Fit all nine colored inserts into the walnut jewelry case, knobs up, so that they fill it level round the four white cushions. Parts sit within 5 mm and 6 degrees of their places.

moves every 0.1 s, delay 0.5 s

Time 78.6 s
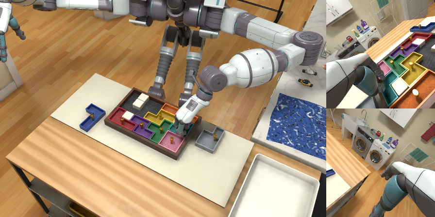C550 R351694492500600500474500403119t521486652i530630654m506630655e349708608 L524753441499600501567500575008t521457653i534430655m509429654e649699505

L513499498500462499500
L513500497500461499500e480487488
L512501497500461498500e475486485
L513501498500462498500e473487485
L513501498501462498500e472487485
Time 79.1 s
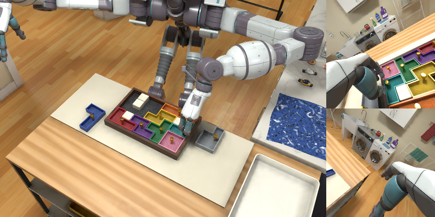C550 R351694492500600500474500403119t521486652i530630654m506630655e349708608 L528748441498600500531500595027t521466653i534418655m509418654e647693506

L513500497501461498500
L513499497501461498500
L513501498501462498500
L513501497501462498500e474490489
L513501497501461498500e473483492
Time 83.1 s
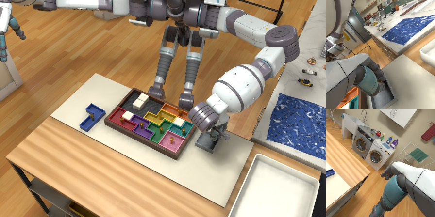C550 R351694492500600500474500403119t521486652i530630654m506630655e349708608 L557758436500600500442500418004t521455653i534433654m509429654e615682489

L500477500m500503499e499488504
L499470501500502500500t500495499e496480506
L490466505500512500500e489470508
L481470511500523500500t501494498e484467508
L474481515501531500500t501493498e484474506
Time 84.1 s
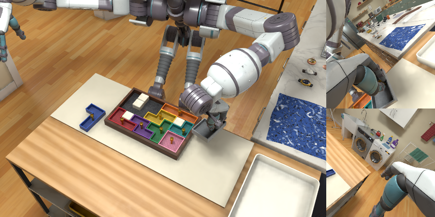C550 R351694492500600500474500403119t521486652i530630654m506630655e349708608 L552742439500600500426500433003t521455653i533434654m509428654e611670492

L469499518500537500500e495492503
L470500518501537500500e498494503
L470500517501537501500e501495503
L470500517500537501500e503496503
L470499517500537501500e504495504
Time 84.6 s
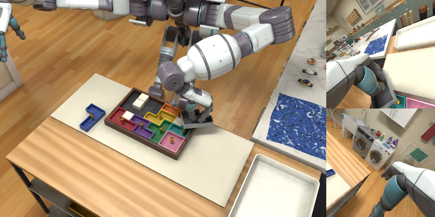C550 R351694492500600500474500403119t521486652i530630654m506630655e349708608 L536741447501600501400501496003t521455653i533434654m509428654e606664493

L470499518500537501500e509507499
L470500517500537501500e513518494
L471501517501537501500e515526491
L471500517501537501500e514526492
L470500517500537501500e514531490
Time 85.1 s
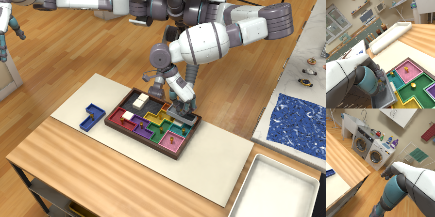C550 R351694492500600500474500403119t521486652i530630654m506630655e349708608 L519742457503600501421502561003t521455653i533434654m509428654e604660495

L470500517500537501500e514530491
L471500516501537502500
L472500516501536502500t500494498
L473501515500534502500
L477505513500529501500e506513497
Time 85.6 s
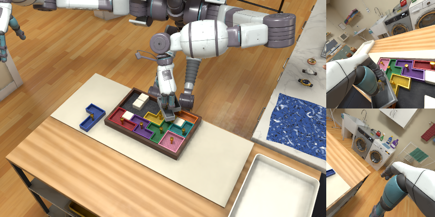C550 R351694492500600500474500403119t521486652i530630654m506630655e349708608 L503741466504600499478502597003t521455653i533434654m509428654e608668492

L482508510501522501500e504511497
L489510505501513501500e503508498
L496512502501506502500
hold
L501503499
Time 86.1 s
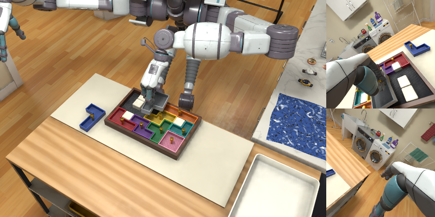C550 R351694492500600500474500403119t521486652i530630654m506630655e349708608 L488742474503600496542502591003t521455653i533434654m509428654e613679489

hold
hold
L498501500502497497500
L497502500503494493500
L496503500503494493500
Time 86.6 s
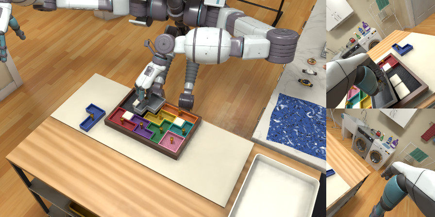C550 R351694492500600500474500403119t521486652i530630654m506630655e349708608 L484746477502600496557502582003t521455653i533434654m509428654e614683488

L497502499502496495500
L499501499501498497500
hold
hold
hold
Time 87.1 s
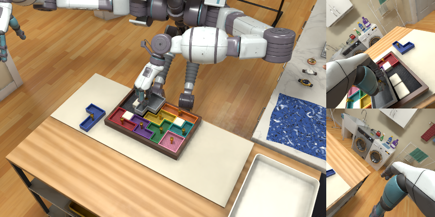C550 R351694492500600500474500403119t521486652i530630654m506630655e349708608 L483747477507600500553496585003t521455653i533434654m509428654e610681487

hold
L500500500499499499500
hold
hold
L500501500
L500502500
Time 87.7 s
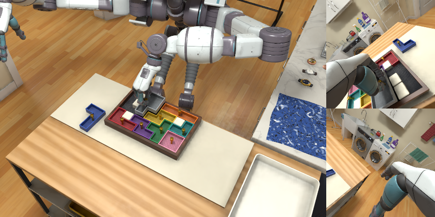C550 R351694492500600500474500403119t521486652i530630654m506630655e349708608 L483747476511599501550493586003t521455653i533434654m509428654e606680486

L500503500
L500502500
L500503500t499494499
L500503500
L500503500
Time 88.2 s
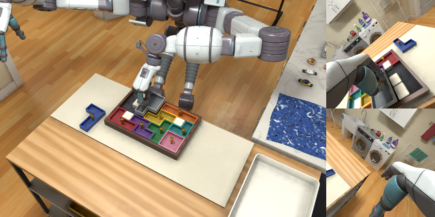C550 R351694492500600500474500403119t521486652i530630654m506630655e349708608 L483748476512599501549494587003t521455653i533434654m509428654e605679486

L499501499
L499500498
hold
L500501500
L500502500
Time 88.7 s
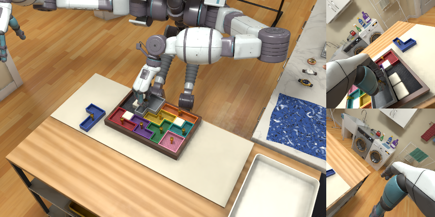C550 R351694492500600500474500403119t521486652i530630654m506630655e349708608 L483749476512599501549494587004t521455653i533434654m509428654e605680486

L500503500
L501503501499500501500
L501504502497500502500
L501505502497500502500
L501505502497500501500
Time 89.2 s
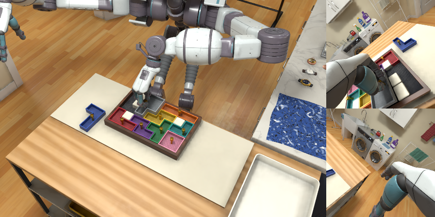C550 R351694492500600500474500403119t521486652i530630654m506630655e349708608 L483750476512599501549494587003t521455653i533434654m509428654e604681485

L501505501
L501505501499501501500
L501505501
L500505500500500500500
L500505500
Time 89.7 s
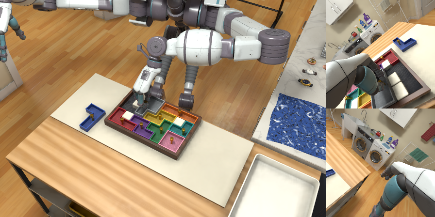C550 R351694492500600500474500403119t521486652i530630654m506630655e349708608 L483752476509600498549497587003t521455653i533434654m509428654e605682485

L499505500
Le500498500
L500501500
L500500500
hold
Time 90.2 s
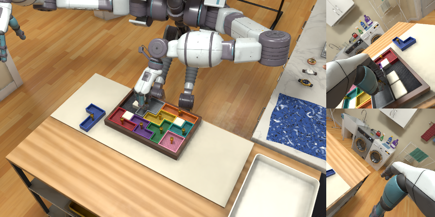C550 R351694492500600500474500403119t521486652i530630654m506630655e349708608 L483754477508600496550499587003t521455653i533434654m509428654e606684485

hold
hold
hold
hold
Lt500496499i500501500m500502499
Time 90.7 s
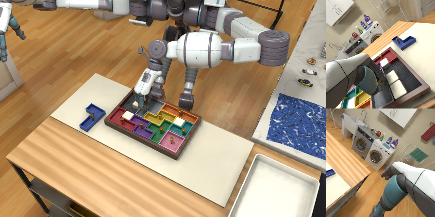C550 R351694492500600500474500403119t521486652i530630654m506630655e349708608 L483755477509600496550499587003t520455653i533434654m509428654e605683485

L500499500t500499500i500501500m500501500
L500498500t500501500i500499500m500499500
L500497500
L499495500t500501500i500498500m500499500
L499493500t500501500m500499500
L497488499500497500500t500505500i500495500m500495500
L493483498500493500500t501507500i500489500m500492500
L486485497500485500500t501508500i500488500m500491500
L478491494500477501500i500491500m500495500
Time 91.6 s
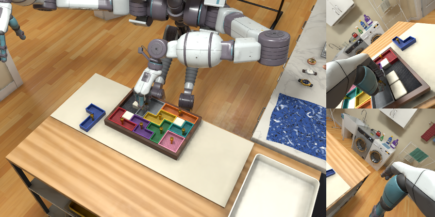C550 R351694492500600500474500403119t521486652i530630654m506630655e349708608 L483755477509600496550499587007t520457654i533433654m509427654e606683485

L472497492500470501500m500499500
L468499491500466501500
L467500492500464500500
L467500492499463500500e432494501
L467501492499463501500e434497504
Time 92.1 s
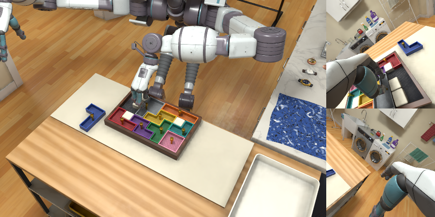C550 R351694492500600500474500403119t521486652i530630654m506630655e349708608 L479748476508600498535499593025t521464654i533421654m509418654e600679485

L467501492498464501500e437498507
L467501491498464500500e436491514
L467501491499464500500e437490518
L467499492498464500500e442497518
L467499492498465500500e444515513
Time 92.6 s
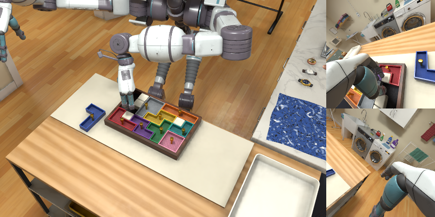C550 R351694492500600500474500403119t521486652i530630654m506630655e349708608 L462747471505600503473499596027t521466654i533419654m509418654e568675482

L468501492498465500500e448521513
L469502491498465500500e445512521
L469501491498466500500e443500531
L470500493498468500500e443498537
L474502494498472500500e449503536
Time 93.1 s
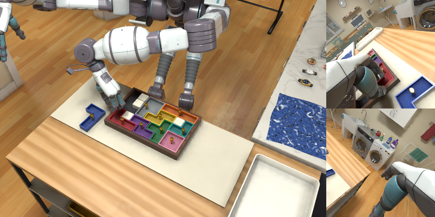C550 R351694492500600500474500403119t521486652i530630654m506630655e349708608 L445747466502600503419500559027t521466654i533419654m509418654e536673488

L480506495498479501500e457508529
L488508496498487501500e475508518
L495509498499494500500
L499505498
L501503499
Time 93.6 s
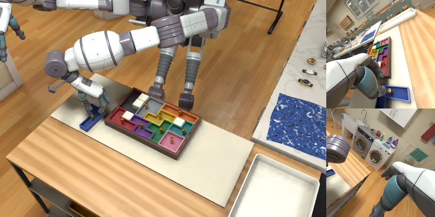C550 R351694492500600500474500403119t521486652i530630654m506630655e349708608 L429748462501600502400501500027t521466654i533419654m509418654e506678501

hold
hold
L500508500t500496500i500501500m500501500
L500516500t500493500i500504500m500505500e504512492
L500517500e504514491
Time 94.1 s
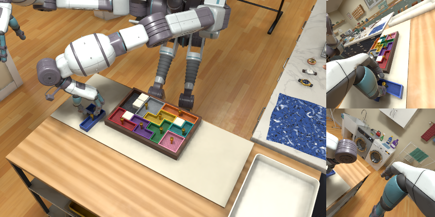C550 R351694492500600500474500403119t521486652i530630654m506630655e349708608 L424752461501600500402501483027t521466654i533419654m509418654e493683509

L500512499t500494499i500504500m500505500e502510494
L500506500t500495500i500504500m500505500
Lt500496500i500504500m500505500
Lt500496500i500504500m500505500
Lt500495500i500504500m500505500
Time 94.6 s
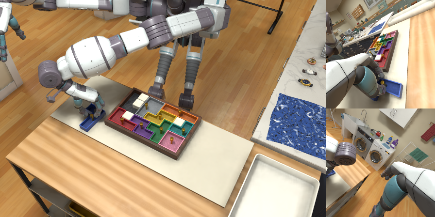C550 R351694492500600500474500403119t521486652i530630654m506630655e349708608 L424756461501600500401501483020t521461654i533421654m509421654e493685508

Lt500500499i500504500m500502500
Lt500499499i500501500
Lt500495498i500501499m500502499
Lt501492498
Lt500494499
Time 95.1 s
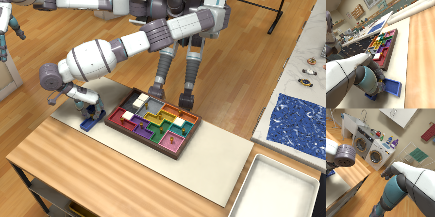C550 R351694492500600500474500403119t521486652i530630654m506630655e349708608 L424758461500600500401500483007t522455653i534427654m509428655e494688506

Lm500502499
Lt500497499i499503499
hold
L500499500
L500495500
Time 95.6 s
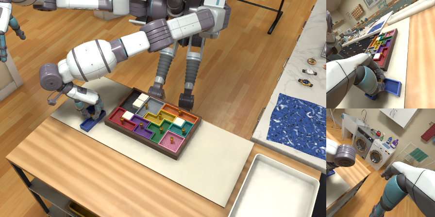C550 R351694492500600500474500403119t521486652i530630654m506630655e349708608 L424758461500600500401500483005t522453653i534427654m509429655e494688506

L500487500e498491505
L500476500e496480513
L501467501500502500500e496472517
L507466505500513500500e512465505
L513473508500526500500t500495499e533464489
L518484509501535500500t500494498i499503499m500503498e548473475
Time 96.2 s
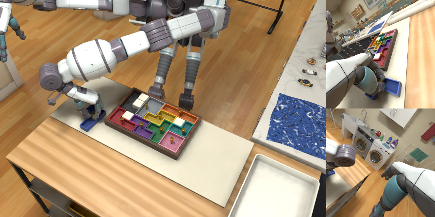C550 R351694492500600500474500403119t521486652i530630654m506630655e349708608 L424757461500600500401500483005t522454653i534427654m509430654e494687506

L519494510501539500500e553488467
L519500511500540500500e555505461
L518501512500540499500e555517461
L518500512500539499500e552519466
L519500511500539500500e551509475
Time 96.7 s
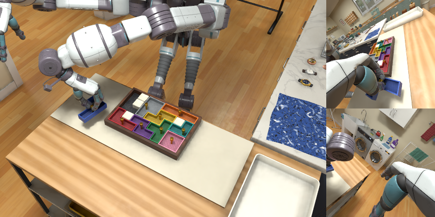C550 R351694492500600500474500403119t521486652i530630654m506630655e349708608 L426743463501600500400501502005t522454653i534427654m509430654e499672509

L519500511500539500500
L519500512500539500500
L519499513500539500500
L519500512500540500500
L519501511501540500500
